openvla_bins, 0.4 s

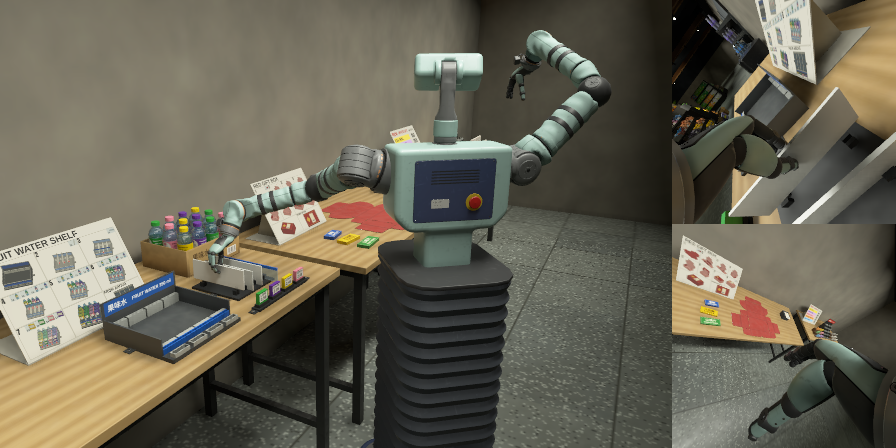R 629 -445 1911, 0 95 30, -19 -30 94, 81, tips 13 -10 103, 18 89 104, 3 90 105. L -389 149 1803, 0 95 30, 48 -26 84, 0, tips 13 -34 105, 17 -46 105, 4 -46 106. Base. Camera 759, 0 -95 -30

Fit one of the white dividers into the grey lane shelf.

128 128 128 128 128 128 255 128 128 128 128 128 128 128 128 128 135 111 71 129 128 130 0 128 128 128 128 128 128 128 128 128 128 128 128
